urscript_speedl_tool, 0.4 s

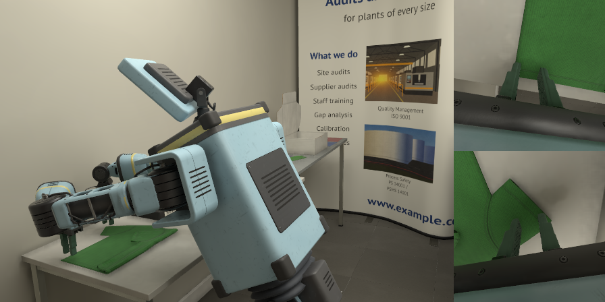R -515 576 1540, -1 100 0, -88 -1 48, 27. L -574 583 1285, 1 100 -1, 87 -1 -49, 28. Base. Camera 616, -1 19 98, 100 4 0

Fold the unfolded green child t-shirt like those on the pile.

speedl(in_tool([-0.001, 0.003, 0.015, 0.00, 0.00, 0.00]), a=5) # right
rq_move(192) # right
speedl(in_tool([-0.001, -0.002, 0.014, 0.00, 0.00, 0.00]), a=5) # left
rq_move(191) # left
set_base([0.000, 0.000, 0.000])
